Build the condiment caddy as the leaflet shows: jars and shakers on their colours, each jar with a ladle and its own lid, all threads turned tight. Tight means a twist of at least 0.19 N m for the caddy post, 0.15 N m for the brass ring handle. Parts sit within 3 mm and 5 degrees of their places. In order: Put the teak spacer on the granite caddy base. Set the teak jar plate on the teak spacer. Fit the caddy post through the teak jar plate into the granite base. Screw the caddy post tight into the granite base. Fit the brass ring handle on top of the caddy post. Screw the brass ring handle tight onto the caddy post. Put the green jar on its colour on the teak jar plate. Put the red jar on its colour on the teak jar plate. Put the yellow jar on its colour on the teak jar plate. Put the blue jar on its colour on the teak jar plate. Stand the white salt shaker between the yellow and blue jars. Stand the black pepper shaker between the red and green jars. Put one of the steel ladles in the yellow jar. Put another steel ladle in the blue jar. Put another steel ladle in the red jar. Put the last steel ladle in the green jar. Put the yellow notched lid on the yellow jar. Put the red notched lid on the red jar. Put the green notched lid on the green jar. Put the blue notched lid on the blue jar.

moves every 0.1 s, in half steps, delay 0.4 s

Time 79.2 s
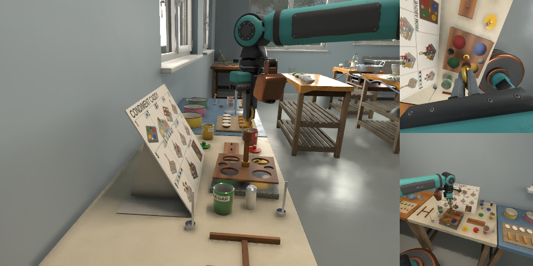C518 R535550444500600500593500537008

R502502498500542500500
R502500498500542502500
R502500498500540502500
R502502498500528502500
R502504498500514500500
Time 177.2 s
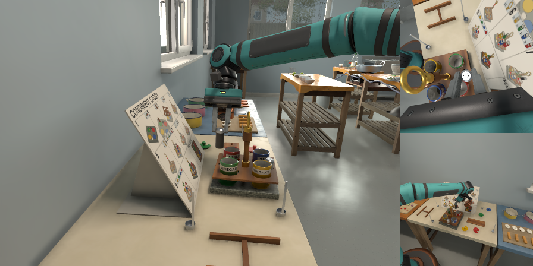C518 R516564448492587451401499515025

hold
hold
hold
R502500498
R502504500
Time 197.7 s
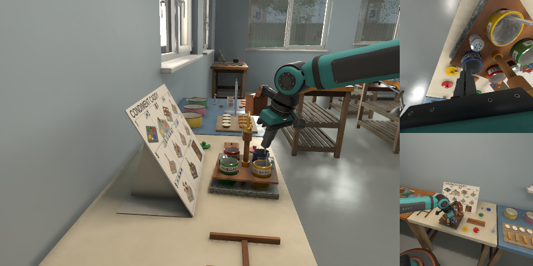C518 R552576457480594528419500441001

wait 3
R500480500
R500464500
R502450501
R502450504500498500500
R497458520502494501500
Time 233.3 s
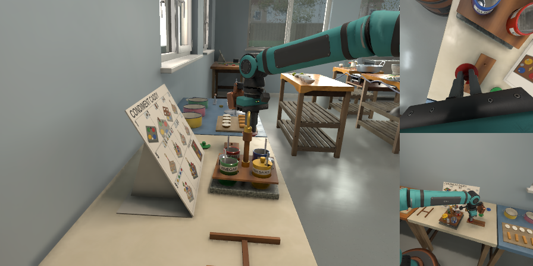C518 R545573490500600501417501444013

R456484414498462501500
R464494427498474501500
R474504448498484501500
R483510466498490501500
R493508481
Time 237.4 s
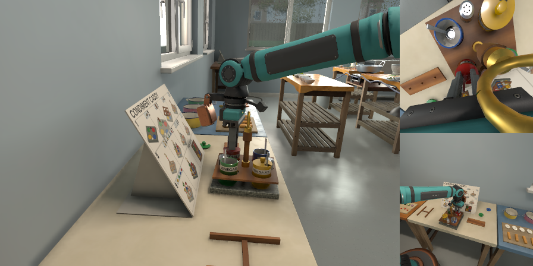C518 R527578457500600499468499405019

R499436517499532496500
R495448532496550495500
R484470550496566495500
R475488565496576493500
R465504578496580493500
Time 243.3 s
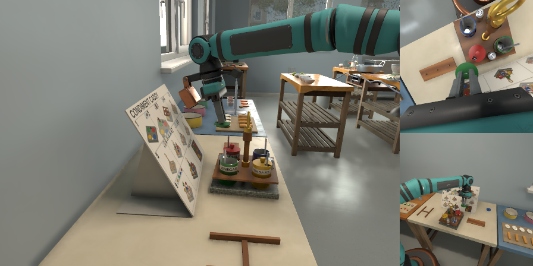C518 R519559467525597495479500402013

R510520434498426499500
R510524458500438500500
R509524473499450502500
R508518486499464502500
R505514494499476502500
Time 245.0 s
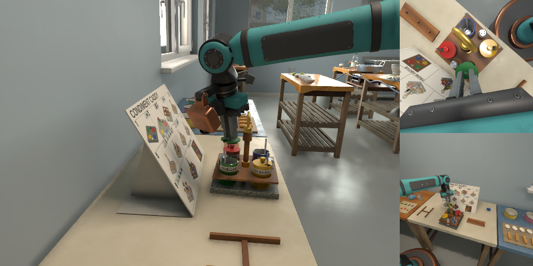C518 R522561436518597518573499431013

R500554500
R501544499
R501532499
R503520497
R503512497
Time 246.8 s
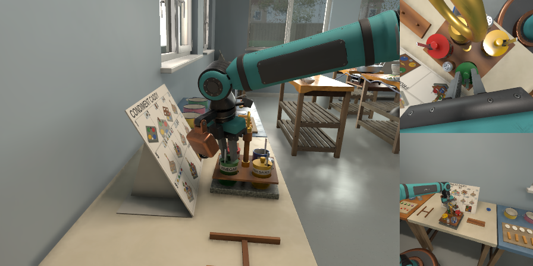C518 R522577435518597519572500430023

R503482500
R501464501
R497448511499496501500
R488442525497490503507
R478446552496480504500
R469450581494470505500
R464460611490462506500
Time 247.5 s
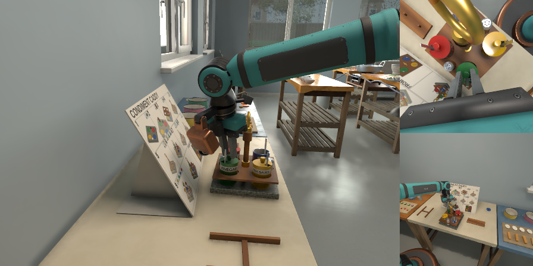C518 R522574436518597519572500430019

R464468631486458508500
R468478642484458509500
R472484646483458510500
R476492648482460509500
R478498648482462508500
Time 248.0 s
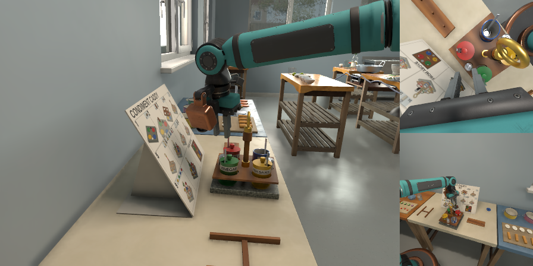C518 R516564451511598516584499445026

R478504647481464507500
R476510644483466505500
R470516642483466504500
R465524640484468503500
R453534636486468500500
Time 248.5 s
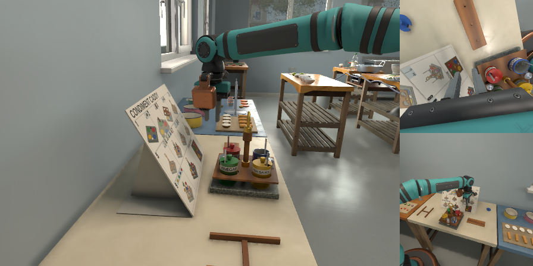C518 R510562482502600504596500473026

R444542630488468499500
R432552620492470500500
R420560606496472500500
R414566588502474500500
R414568571504476500500
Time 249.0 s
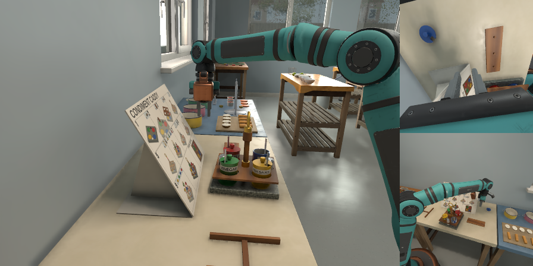C518 R502567513500600491600500497026

R423566549506482501500
R438558532506486501500
R458546516
R478534508504494501500
R491518502
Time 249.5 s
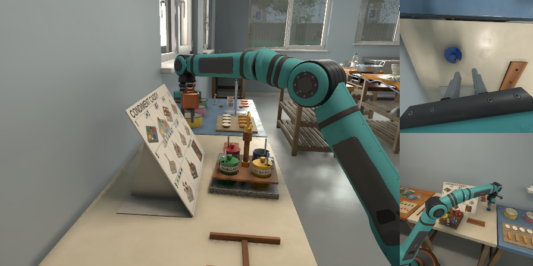C518 R485580534502599489598500518026

hold
hold
hold
hold
hold
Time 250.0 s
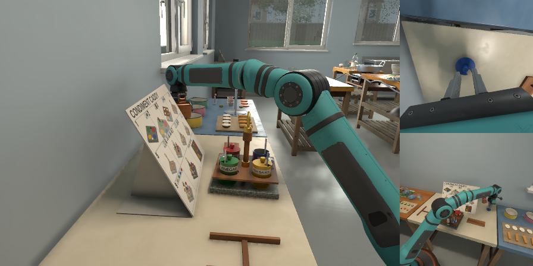C518 R478590538503600491597499523026

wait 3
R501512496500498500500
R499530496500496500500
R499540496
R501538496
R503522497
hold
hold
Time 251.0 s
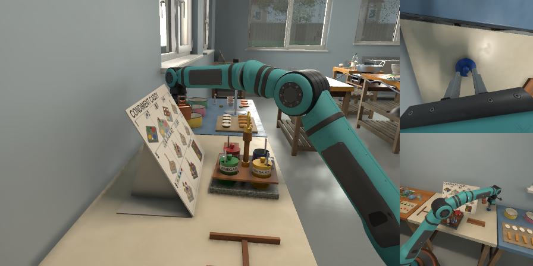C518 R477593537503600491597500525026

R500496498500500502474
hold
hold
hold
hold
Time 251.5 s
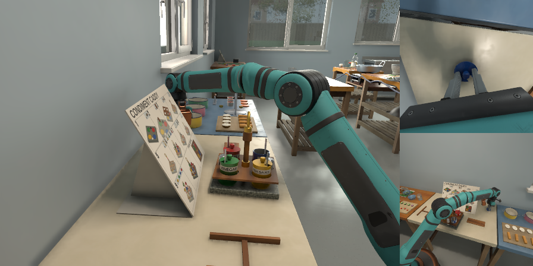C518 R478597537503600491597500525026

hold
R507486498500502500500
R513474499500508500500
R528464497500520500500
R542460496500532500500
R562456489500548500500
R576450482500562500500
R585444469500576500500
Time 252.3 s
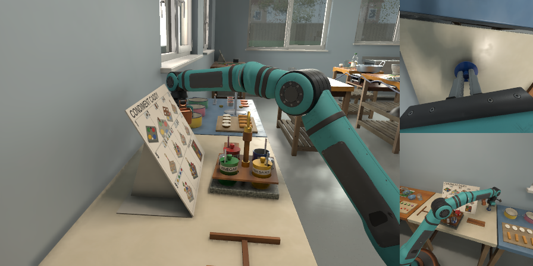C518 R479595537502600491597500523013

R588442461500584500500
R585444455500588500500
R579448448500590500500
R574452443500590500500
R569454439500590500500
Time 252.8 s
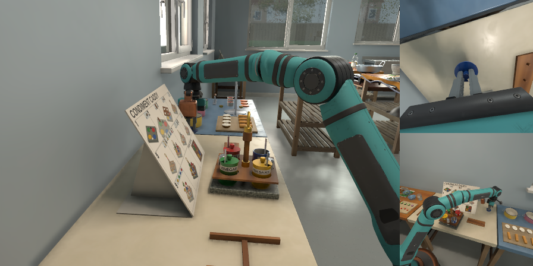C518 R493586534498600491598500481013

R564456435500590500500
R560458433500590500500
R558462428500590500500
R554464427500590500500
R550466425500590500500
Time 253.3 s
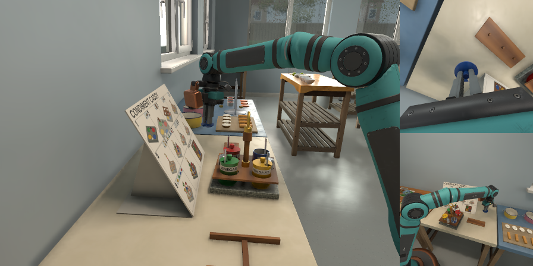C518 R509576523493600494565500424013

R547468425500590500500
R546470424500590498500
R543472424500590500500
R542474424500590500500
R539476425500590500500
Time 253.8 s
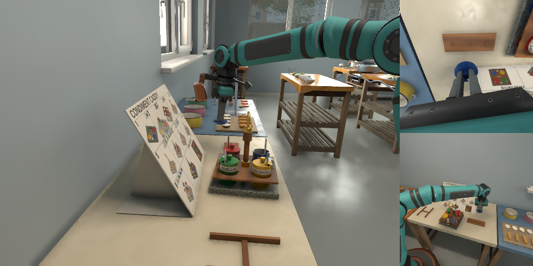C518 R520568508491600500503500400013

R537478425500590500500
R536480427500590500500
R535482427500590500500
R534484426500590500500
R533486428498590499500
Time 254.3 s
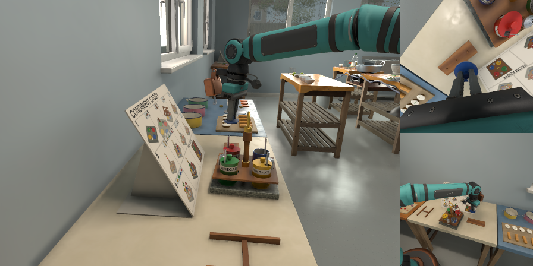C518 R529563492493600505440500420013

R532486431498590499500
R530488434500590500500
R531490435500590500500
R529492437500590500500
R529492439500590500500
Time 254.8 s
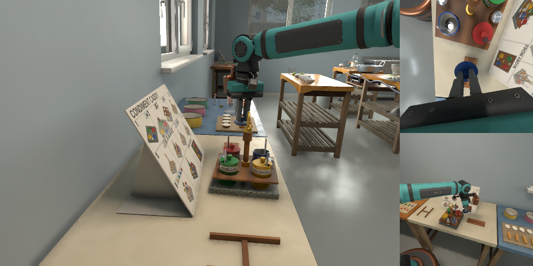C518 R536561477498600509403500475013

R529496444500590498500
R528496449499590498500
R528500455497586499500
R526502461498582501500
R524504470500570500500
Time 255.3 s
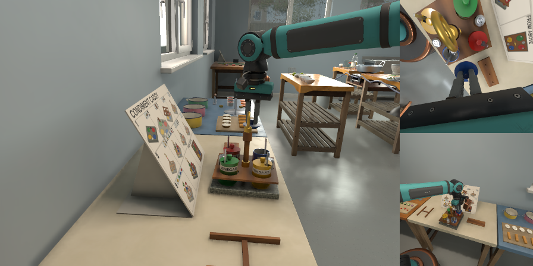C518 R542559464503600509409499541013

R521506478500558500500
R516508487498542499500
R511508492500528500500
R506504496500514500500
hold
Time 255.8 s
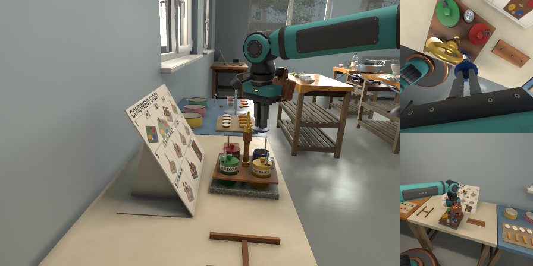C518 R548560455507600505448500586013

hold
hold
hold
R501510498500502500500
R501524498
R501544498
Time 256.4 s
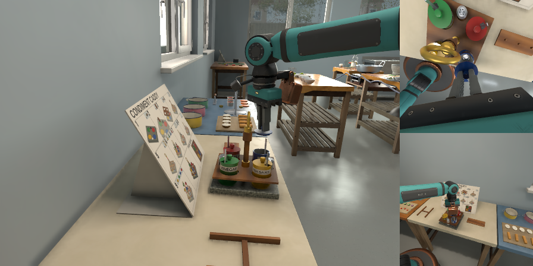C518 R549561454508600503463500593013

R501554496
R501558498
R501554498
R501544498
R501532496
R501520496
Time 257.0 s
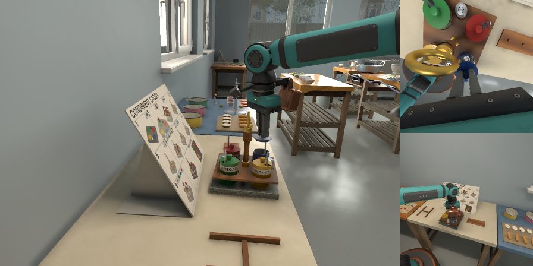C518 R549568454508600503464500593013

R501512496
hold
hold
R501498498
hold
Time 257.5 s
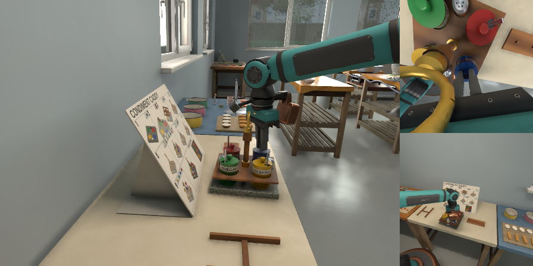C518 R549577454508600503464500593013

hold
hold
R503498499500500500510
R503498499500500500506
hold
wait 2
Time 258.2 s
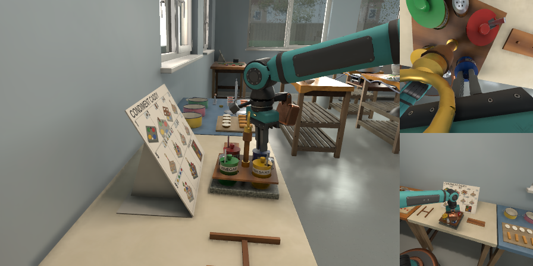C518 R549578454508600503464500593015

hold
R501482498
R501466498
R501442498
R501424498499500502525
R501398498
R501378498499500504500
R501362498498498506500
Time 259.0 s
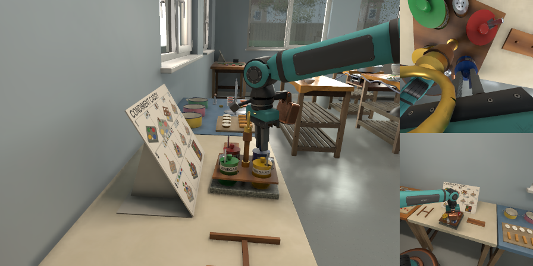C518 R549576454508600503464500593019

R499356497497496507500
R499360497497496507500
R499370497497496507500
R501390498497498507500
R501410498
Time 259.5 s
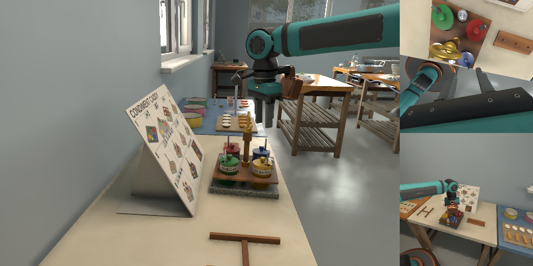C518 R549557454507600503464500593044

R502438496498502504500
R501462498499506502500
R501482498
hold
hold
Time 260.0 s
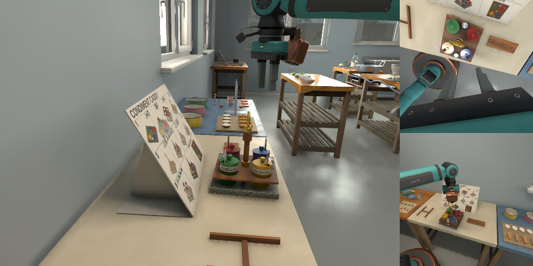C518 R548528454501600501462500592044

hold
hold
hold
hold
hold
